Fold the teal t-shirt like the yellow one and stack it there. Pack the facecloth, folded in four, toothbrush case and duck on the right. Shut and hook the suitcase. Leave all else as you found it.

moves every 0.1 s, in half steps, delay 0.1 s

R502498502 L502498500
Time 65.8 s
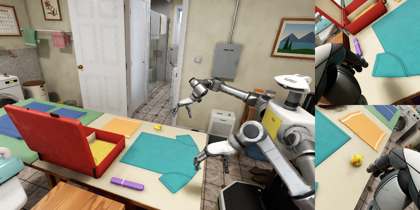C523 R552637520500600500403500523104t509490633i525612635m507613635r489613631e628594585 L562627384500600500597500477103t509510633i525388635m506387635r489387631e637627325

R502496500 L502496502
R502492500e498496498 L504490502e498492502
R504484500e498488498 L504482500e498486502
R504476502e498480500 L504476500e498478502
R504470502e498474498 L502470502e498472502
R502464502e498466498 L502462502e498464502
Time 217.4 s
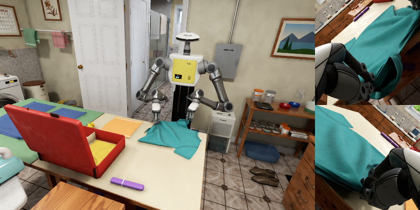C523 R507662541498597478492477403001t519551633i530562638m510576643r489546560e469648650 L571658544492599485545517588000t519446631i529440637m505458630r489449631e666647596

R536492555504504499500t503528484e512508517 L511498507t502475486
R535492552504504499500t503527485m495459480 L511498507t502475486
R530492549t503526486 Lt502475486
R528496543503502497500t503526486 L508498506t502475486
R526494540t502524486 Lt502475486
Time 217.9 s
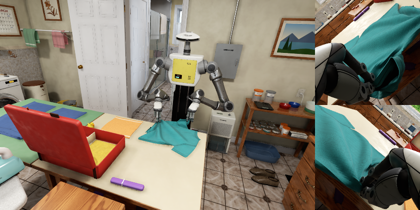C523 R509662548497597478489478403000t520555631i530563638m509577643r489546560e471650654 L572659544492599485545517588000t519446631i529440637m505458630r489449631e667647596

R524496532504502499500t502523486 Lt502475486
Rt502523486 Lt502475486
Rt502522487 Lt502475486
Rt502522487 Lt502475486
Rt502522487 Lt502475486
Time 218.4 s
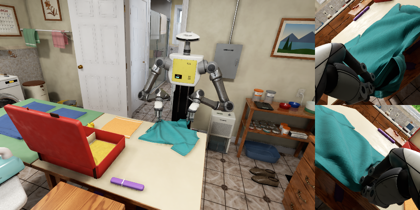C523 R510662549496598478487478403000t520557631i531564638m510579643r489546560e473651655 L572659544492599485545517588000t519446631i529440637m505458630r489449631e667647596

Rt502522487 Lt502475486
Rt502522487 Lt502475486
Rt502522487 Lt502475486
Rt502522487 Lt502475486
Rt502522487 Lt502475486
R519496525t502522487 Lt502475486
R519496530t502522487 Lt502475486
R520496533501500497500t502522487 Lt502475486
R521496537501502497500t502522487 Lt502475486
R522496539504502499500t502521487 Lt502475486
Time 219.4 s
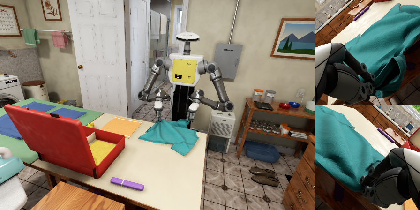C523 R510662551496597478485477404000t520557631i531564638m511581643r489546560e473651657 L572659544492599485545517588000t519446631i529440637m505458630r489449631e667647596

R522496541504502499500t502521487 Lt502475486
R522496541504502499500t502521487 Lt502475486
R522496541504502499500t502521487 Lt502475486
R522496539504502499500t502521487 Lt502475486
R522496539504502499500t502521487 Lt502475486
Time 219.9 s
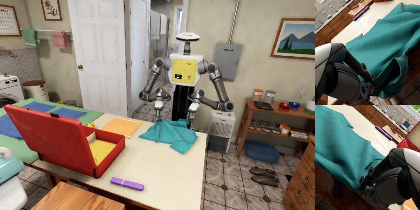C523 R511662554495597478483478404001t520557631i531565638m511582643r489546560e475652660 L572659544492599485545517588000t519446631i529440637m505458630r489449631e667647596

R519498538t502521487 Lt502475486
R521496535504500499500t502521487 Lt502475486
R519496531t502521487 Lt502475486
Rt502521487 Lt502475486
Rt502521487 Lt502475486
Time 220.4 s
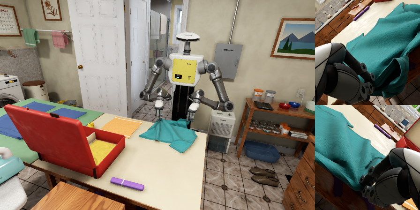C523 R511663556495598478481478404001t520557630i531566639m512584643r489546560e476653662 L572659544492599485545517588000t519446631i529440637m505458630r489449631e667647596

Rt502521487 Lt502475486
Rt502521487 Lt502475486
R516494522t502521487 L503496503t502475486
R511492509t502521487 L499492496500500500500t502475486
R505488496506496498500t502521487 L494488489502502499500t502475486
R499484485506496498500t502521487 L490484482504502499500t502475486
R492482477506496498500t502521487e479488452 L488484477505502496500t502475486
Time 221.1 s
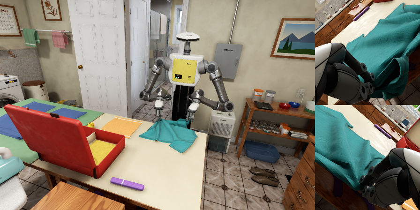C523 R510661553496598480482480404000t520557631i531565638m511577643r489546560e475652657 L571657542493599486546516587000t519446631i529440637m505458630r489449631e665646592

R488478466506496498500t502522487 L485482474505504496500t502475486
R482476460508494499500t502522487 L482480472505504496500t502475486
R477474453508494499500t502523487 L479476469506504498500t502475486
R474472450506494500500t502524486m496469483 L478476467505504496500t502476486e472482444
R471470446506496500500t502525486m497473485 L478476467505506496500t502476486
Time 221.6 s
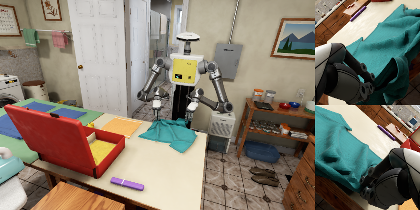C523 R505656542498599485487485402000t519553631i531562638m508562639r489546560e469647643 L566653535495600491549510586000t519446631i529440637m505458630r489449631e658644580

R469470445508496499500t503525486 L478474467505506496500t502476486
R469468445510496499500t503525486 L478474467506504498500t502476486
R469466447510496499500t503525486 L479474469506504498500t502476486
R470464451510496499500t503525486 L480476473505506496500t502476486
R472466457508496499500t503525486 L481476475505506496500t502476486
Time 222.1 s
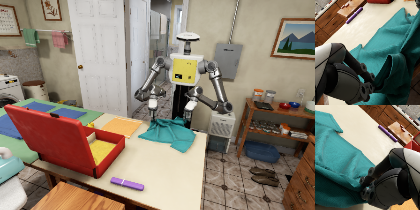C523 R497649528500600494490494401000t519553631i531562638m506558638r489546560e464639627 L560647526498600497553504584000t519446631i529440637m505458630r489449631e651639569

R476468460506498500500t503525486 L483476476503504497500t502476486
R478470465506498500500t503525486 L485478480504504499500t502476486
R480474471506498500500t503525486 L488482485t502476486
R484478478504498501500t503525486 L492486488502502499500t502476486
R490486489t503525486 Lt502476486
